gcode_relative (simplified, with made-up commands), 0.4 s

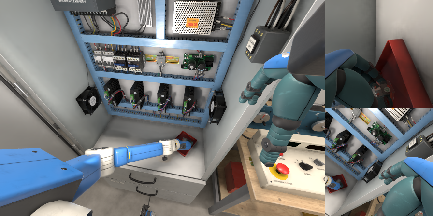R 292 -93 1336, 0 0 -100, 100 0 0, 96, tips 15 -12 123, 21 106 124, 4 106 125. L 605 -16 731, 74 4 -67, -6 100 -1, 21, tips 15 -29 124, 21 -64 126, 4 -65 126. Base. Camera 132 19 1493, 69 17 -70, 24 -97 0

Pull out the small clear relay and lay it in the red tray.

T2 G91 G1 X-0.1 Y0.2 Z-7.9 A0.0 B0.0 C0.0 S5.5
